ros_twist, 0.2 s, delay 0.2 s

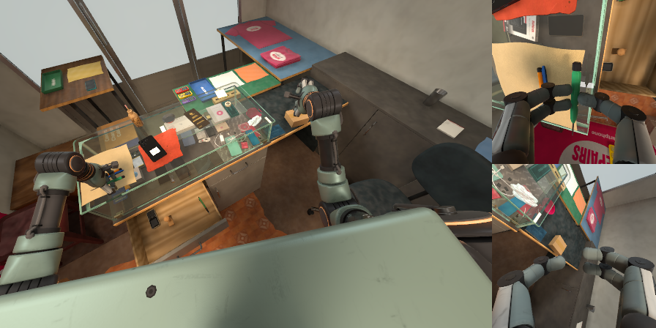R 630 -318 587, 84 -17 -52, 47 -28 84, 22, tips 0 -20 130, 12 19 131, -12 19 131. L 506 467 388, 26 11 -96, -90 -33 -28, 7, tips 0 14 128, 12 -10 130, -12 -10 130. Base. Camera 121 -12 997, 51 -10 -85, -19 -98 0

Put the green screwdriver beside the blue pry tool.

right_twist: {linear: {x: 0.001, y: 0.002, z: 0.000}, angular: {x: 0.00, y: 0.00, z: 0.00}}
right_gripper: {position: 0.022}
right_thumb: {thumb_x: 0.000, thumb_y: 0.000, thumb_z: 0.000}
right_index: {index_x: 0.000, index_y: 0.000, index_z: 0.000}
right_middle: {middle_x: 0.000, middle_y: 0.000, middle_z: 0.000}
left_twist: {linear: {x: 0.030, y: 0.043, z: 0.003}, angular: {x: 0.02, y: -0.08, z: 0.00}}
left_gripper: {position: 0.000}
left_thumb: {thumb_x: 0.000, thumb_y: 0.000, thumb_z: 0.000}
left_index: {index_x: 0.000, index_y: 0.000, index_z: 0.000}
left_middle: {middle_x: 0.000, middle_y: 0.000, middle_z: 0.000}
cmd_vel: {linear: {x: 0.000, y: 0.000}, angular: {z: 0.00}}
